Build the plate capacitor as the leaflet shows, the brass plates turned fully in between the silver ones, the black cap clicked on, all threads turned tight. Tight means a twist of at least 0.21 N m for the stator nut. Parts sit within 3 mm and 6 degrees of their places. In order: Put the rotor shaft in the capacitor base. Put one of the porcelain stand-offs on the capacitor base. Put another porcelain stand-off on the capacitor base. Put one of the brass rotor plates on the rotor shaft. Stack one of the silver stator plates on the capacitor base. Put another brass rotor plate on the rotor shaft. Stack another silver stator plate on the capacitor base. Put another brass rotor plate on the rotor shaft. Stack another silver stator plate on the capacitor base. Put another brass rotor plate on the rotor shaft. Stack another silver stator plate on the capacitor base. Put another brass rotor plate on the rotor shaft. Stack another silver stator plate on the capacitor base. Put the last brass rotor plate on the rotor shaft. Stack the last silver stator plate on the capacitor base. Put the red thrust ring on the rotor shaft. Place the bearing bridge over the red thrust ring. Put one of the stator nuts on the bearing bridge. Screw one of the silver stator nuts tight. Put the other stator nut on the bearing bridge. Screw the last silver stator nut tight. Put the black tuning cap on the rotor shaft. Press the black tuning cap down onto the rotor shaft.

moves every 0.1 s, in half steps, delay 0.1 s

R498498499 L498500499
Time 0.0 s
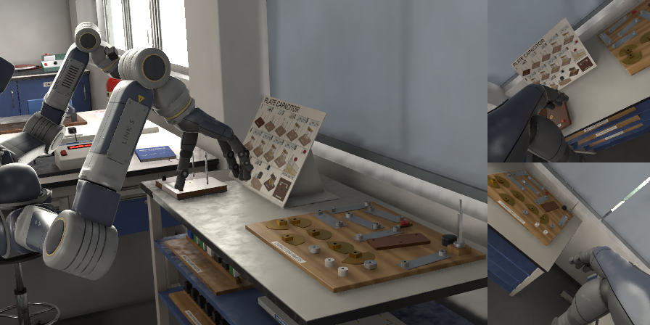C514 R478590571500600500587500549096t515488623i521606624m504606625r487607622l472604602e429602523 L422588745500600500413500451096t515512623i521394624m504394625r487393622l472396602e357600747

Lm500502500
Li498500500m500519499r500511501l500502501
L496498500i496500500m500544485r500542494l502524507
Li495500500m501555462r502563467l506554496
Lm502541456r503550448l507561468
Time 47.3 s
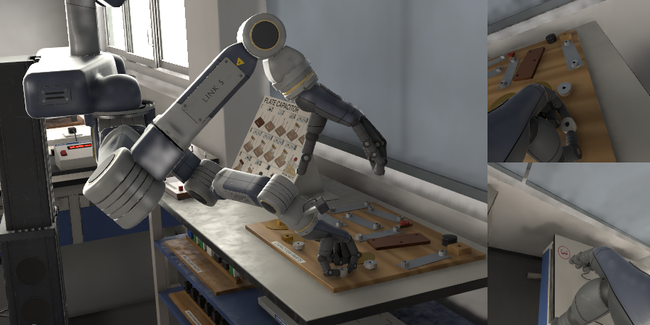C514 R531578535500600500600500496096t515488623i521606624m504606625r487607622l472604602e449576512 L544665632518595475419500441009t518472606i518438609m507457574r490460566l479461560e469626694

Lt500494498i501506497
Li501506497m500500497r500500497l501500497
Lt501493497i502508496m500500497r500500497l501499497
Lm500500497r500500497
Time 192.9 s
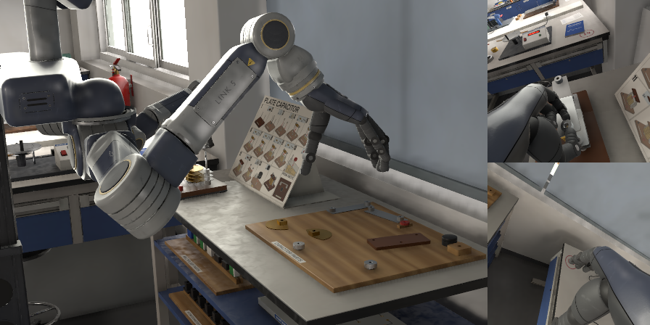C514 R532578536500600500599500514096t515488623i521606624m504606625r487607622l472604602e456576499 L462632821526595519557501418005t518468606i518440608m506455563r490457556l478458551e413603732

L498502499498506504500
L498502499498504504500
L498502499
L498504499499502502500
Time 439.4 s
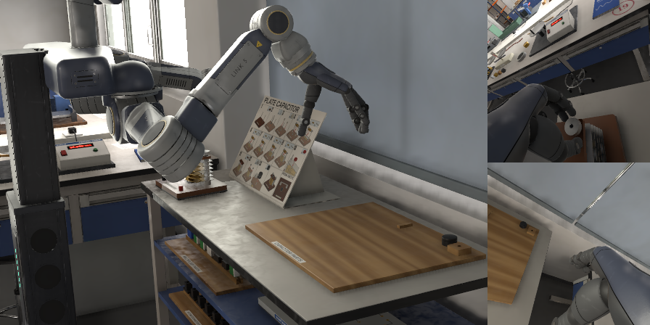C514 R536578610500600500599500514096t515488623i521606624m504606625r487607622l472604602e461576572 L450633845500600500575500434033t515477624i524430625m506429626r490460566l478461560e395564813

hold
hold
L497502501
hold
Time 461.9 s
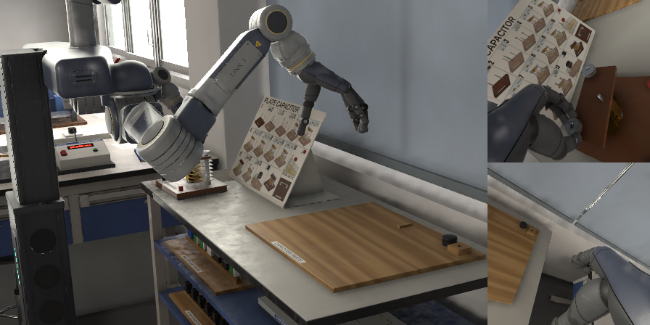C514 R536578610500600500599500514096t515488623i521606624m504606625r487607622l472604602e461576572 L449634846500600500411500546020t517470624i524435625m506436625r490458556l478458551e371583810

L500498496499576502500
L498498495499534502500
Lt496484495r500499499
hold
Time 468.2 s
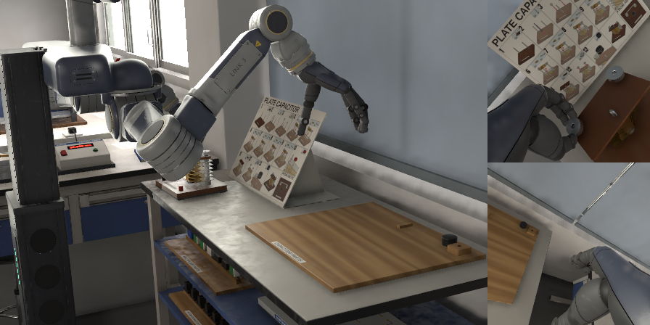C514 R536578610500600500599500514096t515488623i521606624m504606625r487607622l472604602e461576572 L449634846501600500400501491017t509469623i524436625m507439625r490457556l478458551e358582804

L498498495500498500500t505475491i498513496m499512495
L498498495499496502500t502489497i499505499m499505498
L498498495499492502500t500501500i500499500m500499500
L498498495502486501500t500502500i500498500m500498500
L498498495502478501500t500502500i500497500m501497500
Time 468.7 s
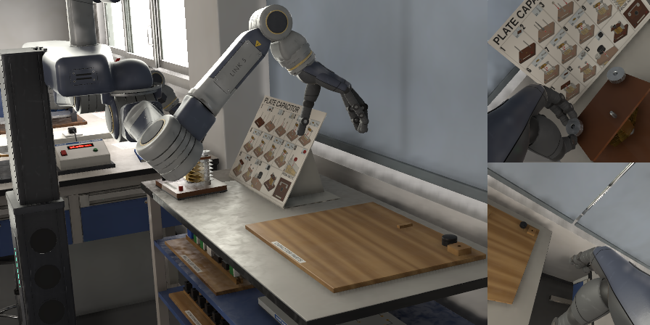C514 R536578610500600500599500514096t515488623i521606624m504606625r487607622l472604602e461576572 L449634846500600499401500487019t509470623i524435625m506438625r490457556l478458551e358582804

L498498495500472500500t501503500i500496500m501497500
L497498497500480500500t503505500i500496500m500493499r500500503l501502502
Lt506505500i500498500m500493499r500501504l500501503
Lt505503501m499495500r500503504l500502506
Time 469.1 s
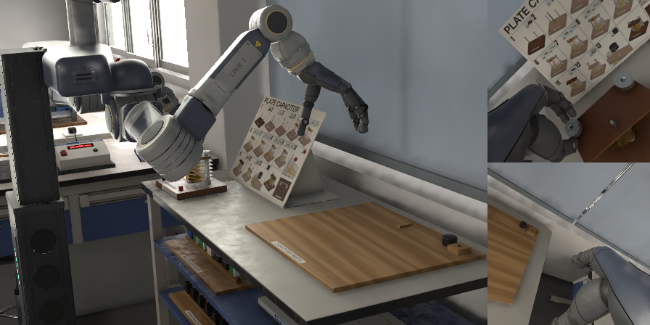C514 R536578610500600500599500514096t515488623i521606624m504606625r487607622l472604602e461576572 L449633845501600500404500472028t510474624i524431625m507433625r490458557l478459552e355579803

L497500501m499499501r500502505
Lr500501505l500500503
Lt501499500m500502500r500500504l501500502
Lt501494500i500505500m500505500r500500503l501500502
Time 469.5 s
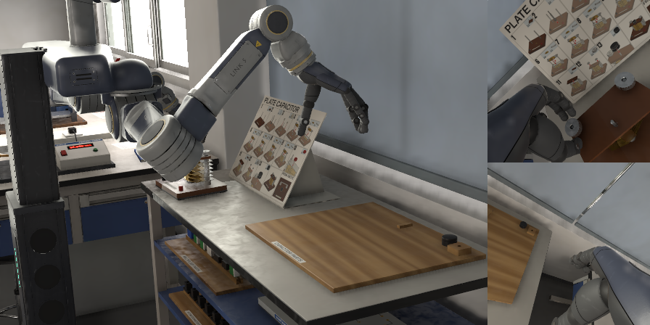C514 R536578610500600500599500514096t515488623i521606624m504606625r487607622l472604602e461576572 L449634845500600500404500471033t514478624i524430625m506429626r490460563l478461557e355579803

L498500499500504500500m500505500
L498500499500506500500t500495500i500505500m500505500
L498498499500508500500t500496500i500505500m500505500e507494505
L498498499500508500500t500501500i499500500m500505500e507494505
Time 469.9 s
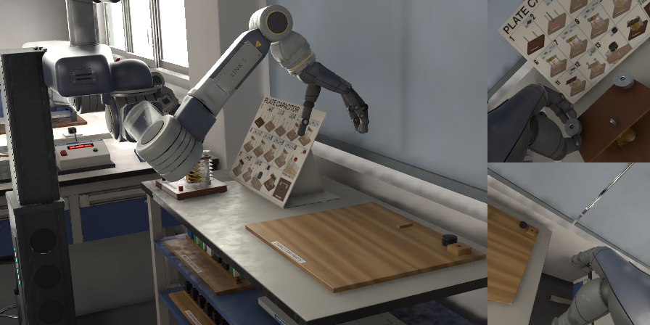C514 R536578610500600500599500514096t515488623i521606624m504606625r487607622l472604602e461576572 L449634845500600500404500474024t515473625i524434625m506434626r490460566l479461559e355580803

L497498501500506500500t500494498i499503499m500503498e504504502
L496500500500506500500t501481494i498509497m500508496r500499498l500500498
L496500498500508500500t502470489i498515495m500512494r500500497
L498498499500512500500r500500497l501500497
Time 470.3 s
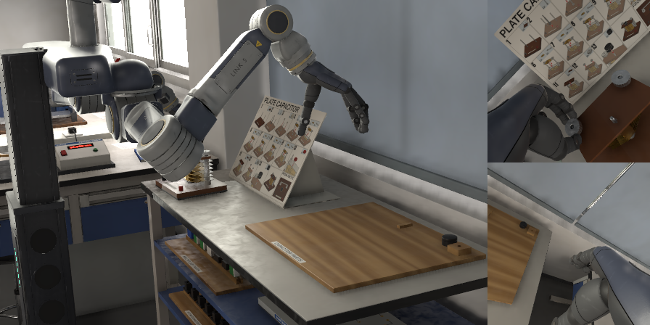C514 R536578610500600500599500514096t515488623i521606624m504606625r487607622l472604602e461576572 L449634845500600500402500479021t516471624i524435625m506436625r490460566l479461559e356580804

L498498499500518500500t502472489i498516495m499513494r500500497
L498498499500528500500t502469487i497517494m499515493r500500497l501499498
L499498497500536500500t501469487i497518494r500500497l500500498
L499498497500542500500t499469487r500500497l500500498e528510512
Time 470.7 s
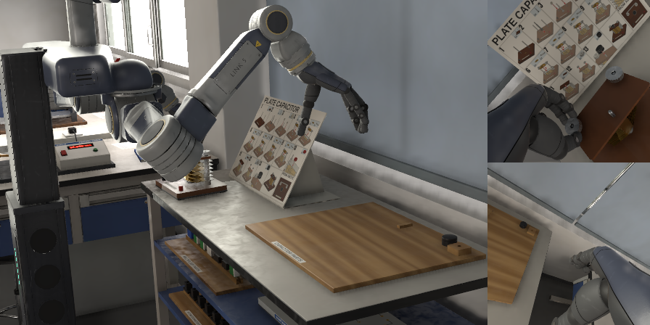C514 R536578610500600500599500514096t515488623i521606624m504606625r487607622l472604602e461576572 L449634846500600500400500493019t518470624i524435625m505437625r490460562l479460556e358582804

L499498497500544500500i498519493m500513494l500500498
L500498496500546500500t497469487r500499497l500499498
L498498495500546500500
L498498495500534500500t496470487l500499498e531496513
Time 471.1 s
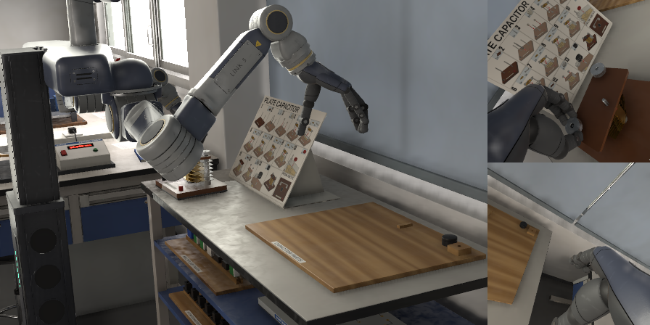C514 R536578610500600500599500514096t515488623i521606624m504606625r487607622l472604602e461576572 L449634846500600500403500524018t520469624i524435625m505438625r490460559l479460553e365585807

L497498497500518500500
Lt495469487r500499499l500499499
hold
L499498497t494470487r499499499
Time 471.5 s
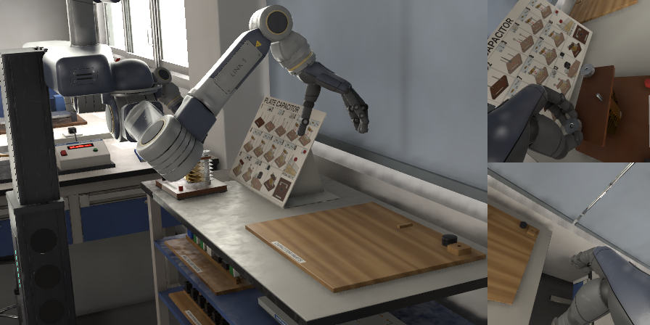C514 R536578610500600500599500514096t515488623i521606624m504606625r487607622l472604602e460576572 L449634846500600500408500539017t520469624i525436625m504438625r490459557l478459551e369584809

L499498497500508500500
L499498497500524500500
L499498497500534500500t493470487i497517494r500499499
L499498497500538500500
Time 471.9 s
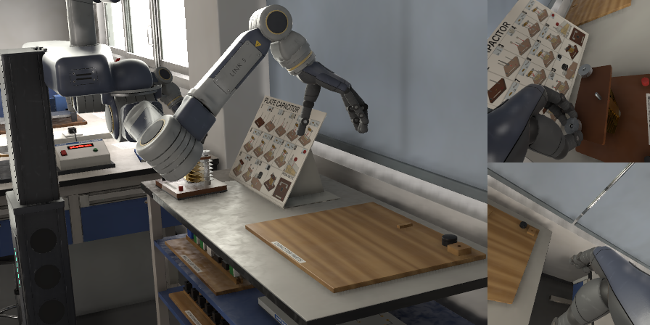C514 R536578610500600500599500514096t515488623i521606624m504606625r487607622l472604602e461576572 L449634846500600500411500546018t520469624i525436625m504437625r490458556l478458551e371584810

L500498500501530498500
Lt492470487m501514494r500499500
L499498497500504500500
hold
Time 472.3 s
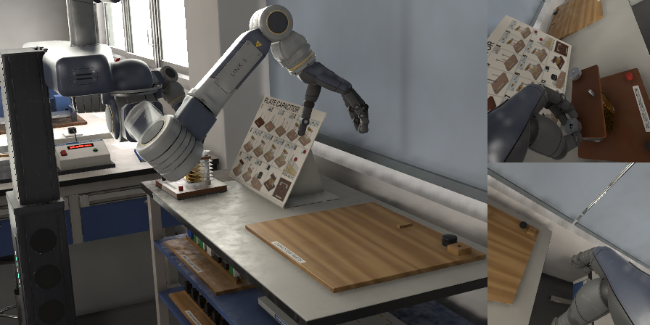C514 R536578610500600500599500514096t515488623i521606624m504606625r487607622l472604602e461576572 L449634846500600500422501563018t518469624i525436625m505437625r490457556l478458551e377584811

hold
Lt497484495i498508498m501507497
Lt501500500i500500501m500501500
Lt501501500i500499500m500499500
Lt500502500i500497500m500497500
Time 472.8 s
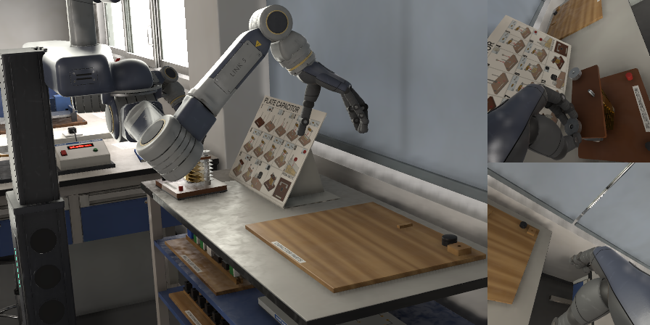C514 R536578610500600500599500514096t515488623i521606624m504606625r487607622l472604602e461576572 L449634846500600500422500563020t516471624i525436626m505437625r490457556l478458551e377584811

Lt499502499i500496499m500496499
Lt499505500i500494500m500494500r500501502l500501501
L498498499t499505500i499496500r500500504l500500503
Lt499503500m501497501r500501504l500501504
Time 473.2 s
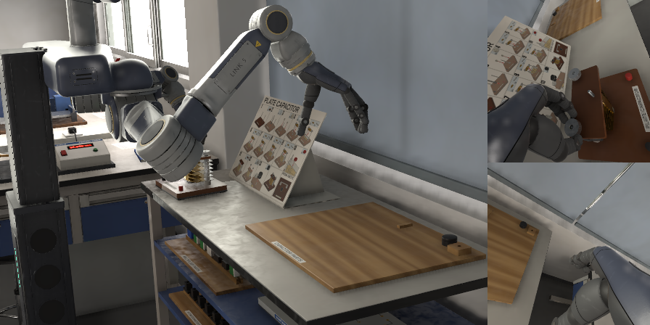C514 R536578610500600500599500514096t515488623i521606624m504606625r487607622l472604602e460576572 L449634845500600500423500563028t517475624i525432625m505432624r490457556l478458551e378584811

Lr500503504
Lt499500500r500503504l501503504
L498486499r500502504l501502503e501486503
L498466499r500500502l501501503
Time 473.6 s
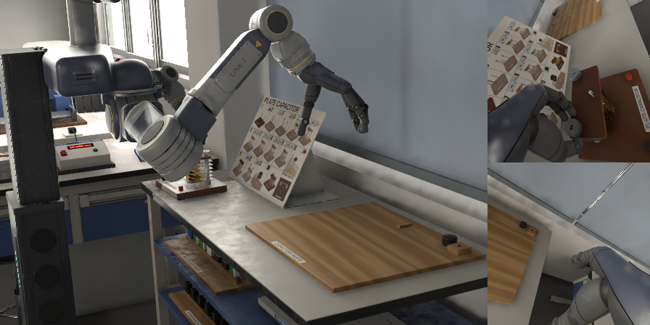C514 R536578610500600500599500514096t515488623i521606624m504606625r487607622l472604602e461576572 L449633845500600500423500563033t516477624i524429625m506429625r490460562l478460556e378584811

L498454499r500500502
L496452498l500500502
L499462497r500500502
L498482499r500499501
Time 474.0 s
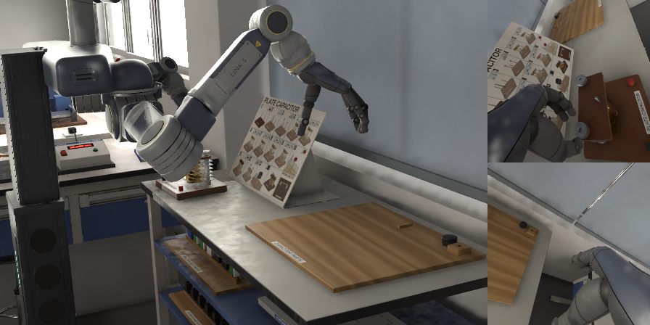C514 R536578610500600500599500514096t515488623i521606624m504606625r487607622l472604602e461576572 L449625846500600500423500563033t515478624i524429625m506429625r490460565l479461559e377579812

hold
L498500499
hold
B501497498
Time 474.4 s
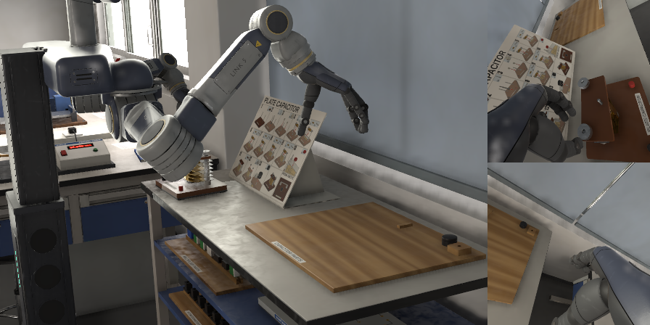C514 R536578610500600500599500514096t515488623i521606624m504606625r487607622l472604602e461576572 L449623846500600500423500563033t515478624i524429625m506429625r490460566l478461560e377578812

B502489492
B504478483
L504494491502500501500 B506467475
B507456467
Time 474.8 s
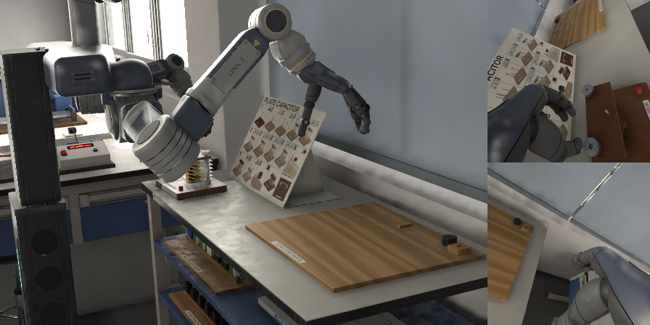C514 R536577601500600499599500511096t515488623i521606624m504606625r487607622l472604602e460576566 L458624839500600499425501566033t515478624i524429625m506429625r490460566l478461560e383579808

B508448461
B509442457
B510438454
B510436452
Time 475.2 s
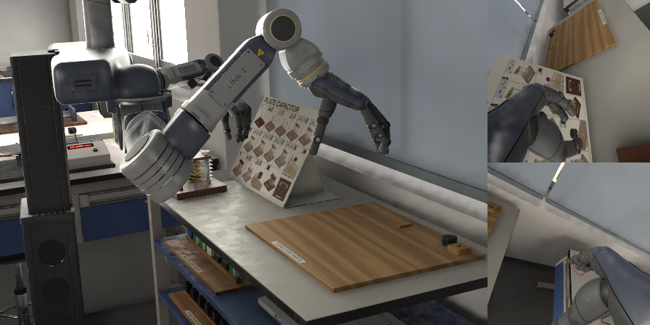C514 R538578562500600500600500499096t515488623i521606624m504606625r487607622l472604602e458576541 L489623809500600500433500575033t515478624i524429625m506429625r490460566l478461560e409578790

B509437452
B509439454
B509444457
B508451463
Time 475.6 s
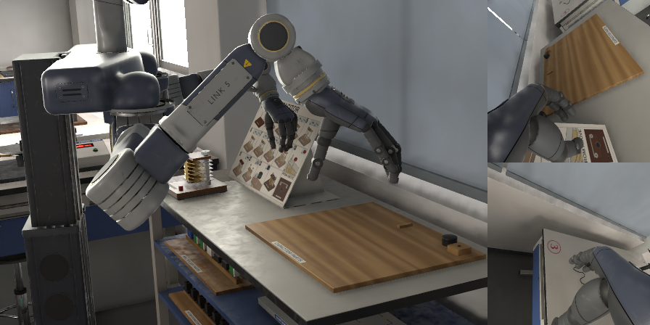C514 R534578519500600500599500484096t515488623i521606624m504606625r487607622l472604602e451576509 L520623770500600500445500583033t515478624i524429625m506429625r490460566l478461560e439578763

B506460469
B505470477
B503481486
B501492494
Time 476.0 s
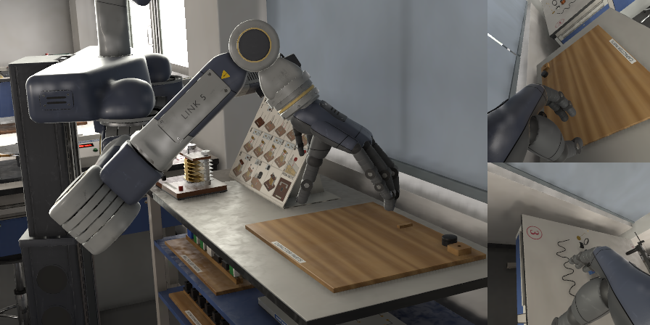C514 R527578493500600501597500476096t515488623i521606624m504606625r487607622l472604602e443576489 L536622745500600500452500588033t515478624i524429625m506429625r490460566l478461560e456578743

hold
hold
hold
hold
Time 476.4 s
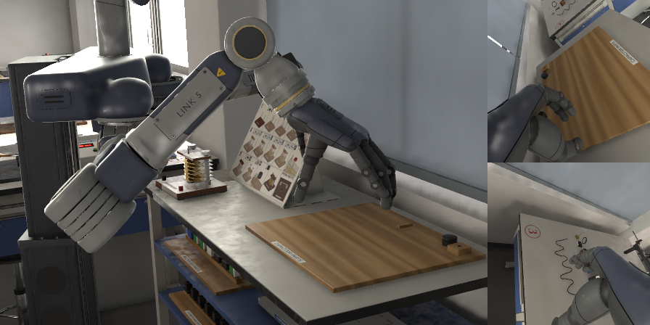C514 R527577493500600500597500476096t515488623i521606624m504606625r487607622l472604602e442576486 L536623745500600500453500588033t515478624i524429625m506429625r490460566l478461560e458578740

hold
hold
hold
hold
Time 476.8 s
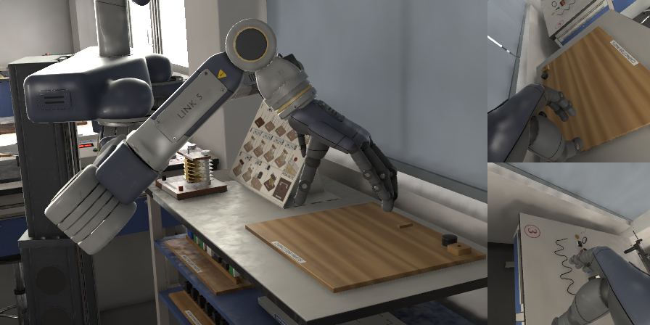C514 R527578492500600500597500475096t515488623i521606624m504606625r487607622l472604602e442576486 L537623744500600500453500588033t515478624i524429625m506429625r490460566l478461560e458578740

L519502482500490500500t500504500i500495500m500496500
L541504461500478500500t500506500i499494500m500494500
L557506444500470500500t500505500
L567508435500464500500i500498500e512502497
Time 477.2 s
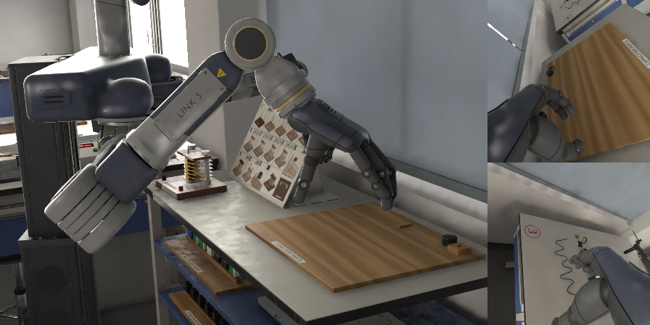C514 R527578493500600500597500475096t515488623i521606624m504606625r487607622l472604602e442576486 L542624739500600500443500582042t515482624i524425625m506425625r490460566l478461560e458579740

L572510433501462498500e521498496
L572510433501462498500e531498494
L571512432500462500500e534496491
L571514432500462500500e544486489
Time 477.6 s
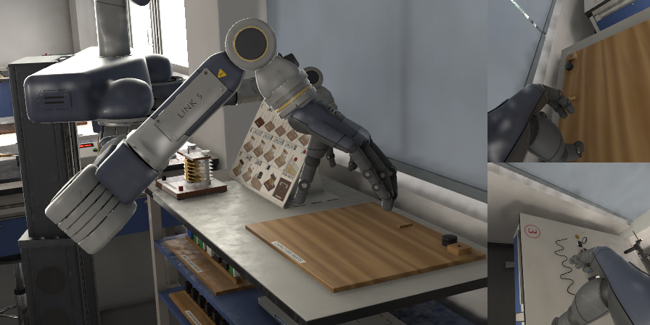C514 R527578493500600500597500476096t515488623i521606624m504606625r487607622l472604602e443576486 L559626724499600500423500563045t515483624i524424625m506423626r490460566l478461560e463579739

L572514433501462498500
L572516433501462498500
L572518433501462498500
L572520433501460498500
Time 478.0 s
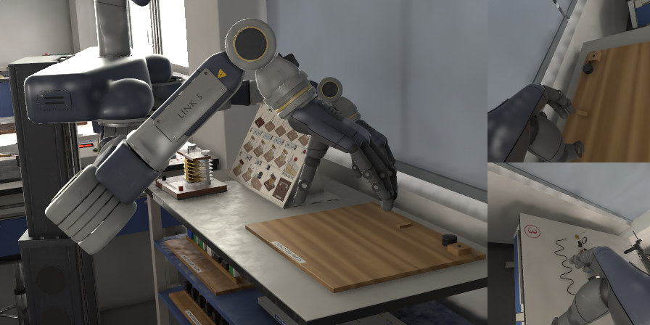C514 R527578492500600500597500475096t515488623i521606624m504606625r487607622l472604602e442576486 L575630709499600500408499539045t515483624i524424625m506423625r490460566l478461560e474576736

L572524435501460498500e577476457
L572526435501462498500e582476446
L572528433503462499500
L570532434503462499500
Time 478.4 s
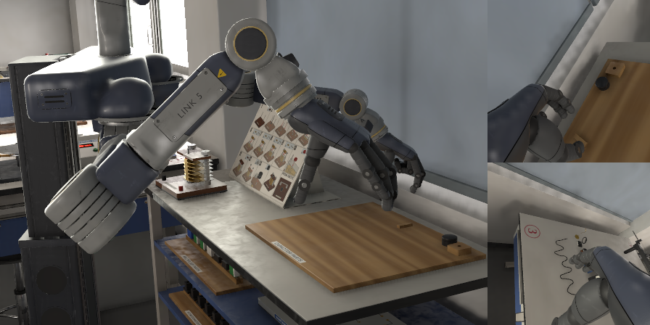C514 R527578492500600500597500475096t515488623i521606624m504606625r487607622l472604602e442576486 L591636694499600499401499511045t515483624i524424625m506423625r490460566l478461560e490572726

L566532439501460498500
L560532447501460498500
L552532455503466499500
L543532462503472499500
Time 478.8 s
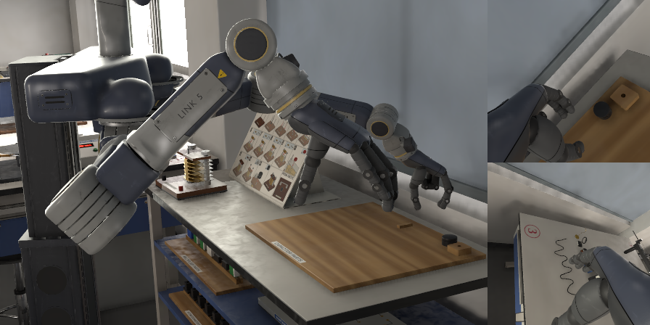C514 R527578492500600500597500475096t515488623i521606624m504606625r487607622l472604602e442576486 L605643681500600499402500482045t515483624i524424625m506423625r490460566l478461560e506573709

L532542470503482499500e536528426
L524546480e527528438
L511530490e516524463
hold
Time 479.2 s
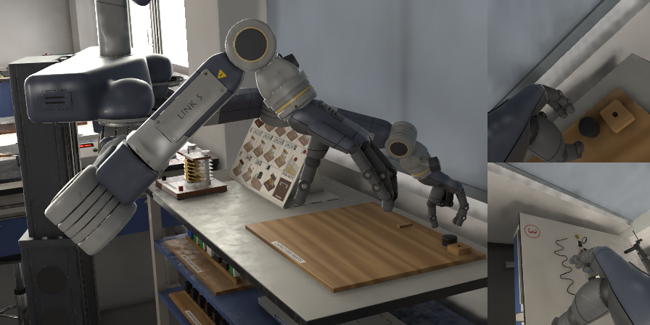C514 R527578492500600500597500475096t515488623i521606624m504606625r487607622l472604602e442576486 L612652674500600500404500472045t515483624i524424625m506423626r490460566l478461560e514579694

hold
L498498506
hold
hold
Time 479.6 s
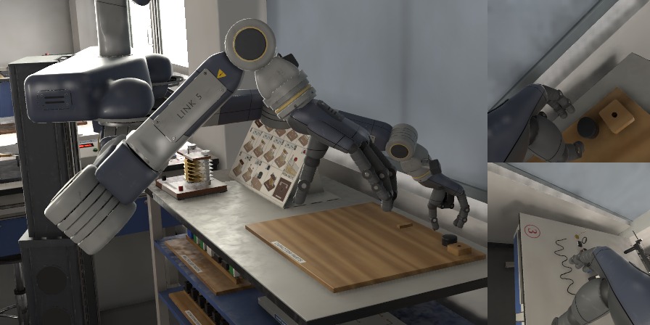C514 R527578492500600500597500476096t515488623i521606624m504606625r487607622l472604602e442576486 L612652675500600501404500472045t515483624i524424625m506423625r490460566l478461560e514580693

hold
hold
L496496500
hold
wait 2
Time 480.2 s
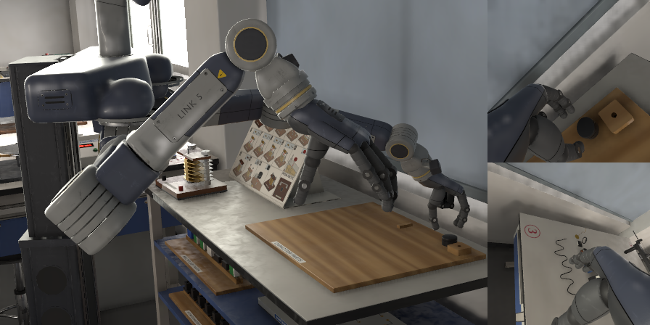C514 R527578492500600500597500475096t515488623i521606624m504606625r487607622l472604602e442576486 L612652674500600501404500472045t515483624i524424625m506423625r490460566l478461560e514580693

L501512492
L503526482497500501500
L502534486
L501532494
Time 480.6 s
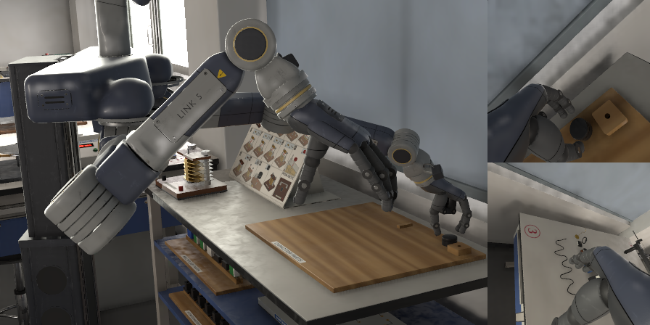C514 R527578492500600500597500475096t515488623i521606624m504606625r487607622l472604602e442576486 L613656672499600499404499472045t515483624i524424625m506423625r490460566l478461560e515582690

L498520499
hold
hold
hold
Lt500495500i500504500m500505500
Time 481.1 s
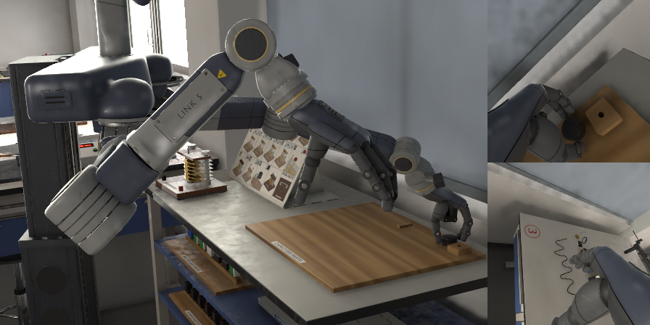C514 R527578492500600500597500476096t515488623i521606624m504606625r487607622l472604602e442576486 L613659671500600499404499472045t515483624i524424625m506423625r490460566l478461560e516585687

Li500505500
Lt500495500i500505500m500505500
Lt500496500i500505500m500505500
Lt500496500i500505500m500505500
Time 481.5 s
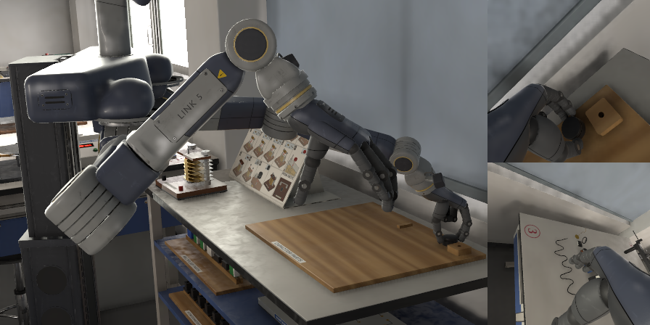C514 R527578492500600500597500476096t515488623i521606624m504606625r487607622l472604602e442576486 L613659671500600500404499472034t515478624i524429625m506428625r490460566l478461560e516585687

Lt500496500i500505500m500506500
Lt500499500i500501500m500501500
Lt501489498i499504499m500505498r500500499l501500499
Lt502478493i498509497m500510495r500500497l501500497
Lt502471490i498513496m500514494
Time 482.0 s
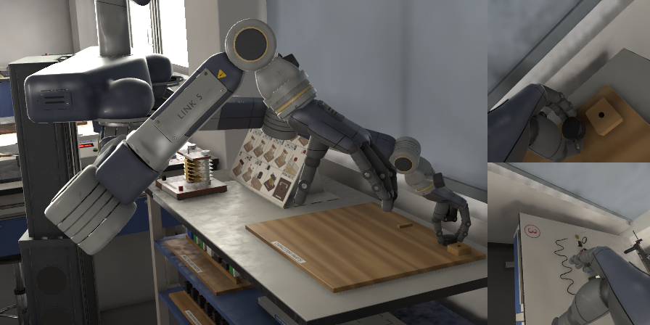C514 R527578492500600500597500475096t515488623i521606624m504606625r487607622l472604602e442576486 L613659671500600500404500472031t515477625i524432626m506431626r490460566l479461560e515585687

Lr500500497l501500497
Lt501476493r500500497l501499497
Lt501481495i499510497m499511496
Li499510498r500500497l500500498
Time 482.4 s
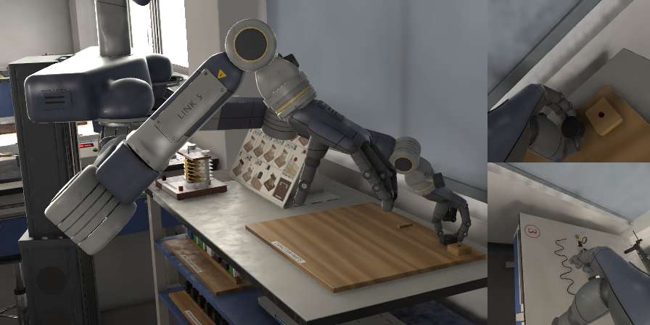C514 R527578492500600500597500475096t515488623i521606624m504606625r487607622l472604602e442576486 L613659671500600499404499472028t516475624i524433625m507431625r490460562l479461556e515585687

Ll500500498
L495494502r500499497l500500498
L495470502
L493442506l500499498
